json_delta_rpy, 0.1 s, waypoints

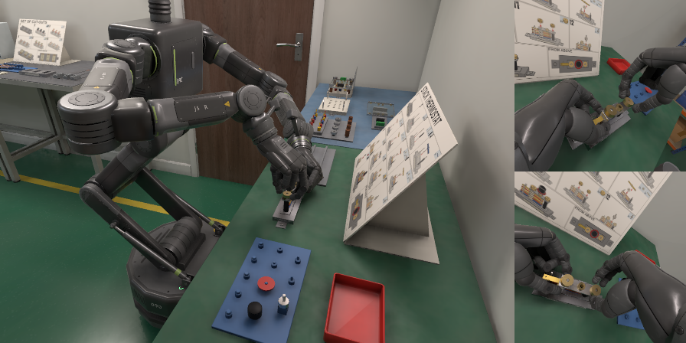R 508 -326 71, -1 0 -100, 98 -22 -1, 21, tips 14 28 124, 24 63 126, 7 66 126, -9 40 60, -21 40 55. L 513 -266 34, -32 -82 -47, -93 36 0, 5, tips 15 -32 124, 16 -61 125, 7 -44 65, -10 -42 57, -21 -41 52. Base. Camera 627 -962 491, -25 83 -50, 95 30 1

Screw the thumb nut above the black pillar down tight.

{"right": {"position": {"x": 0.7, "y": 0.2, "z": -1.3}, "rotation": {"roll": 0.4, "pitch": -0.8, "yaw": 34.7}, "grip": 0.24, "thumb": {"thumb_x": 0.0, "thumb_y": -0.2, "thumb_z": 0.0}, "index": {"index_x": 0.0, "index_y": 3.0, "index_z": 0.0}, "middle": {"middle_x": 0.0, "middle_y": 0.2, "middle_z": 0.0}, "ring": {"ring_x": -1.1, "ring_y": 0.0, "ring_z": 3.6}, "little": {"little_x": 0.0, "little_y": 0.0, "little_z": 1.5}}, "left": {"position": {"x": 0.2, "y": 1.2, "z": -0.1}, "rotation": {"roll": -0.5, "pitch": 0.7, "yaw": -0.3}, "grip": 0.00, "thumb": {"thumb_x": 1.0, "thumb_y": -8.0, "thumb_z": -2.0}, "index": {"index_x": 0.8, "index_y": 5.5, "index_z": -1.6}, "middle": {"middle_x": -0.1, "middle_y": -0.1, "middle_z": 0.0}, "ring": {"ring_x": -0.1, "ring_y": -0.2, "ring_z": -0.1}, "little": {"little_x": 0.4, "little_y": 0.0, "little_z": 0.0}}, "base": {"forward": 0.0, "left": -0.4, "turn_left": 0.0}}
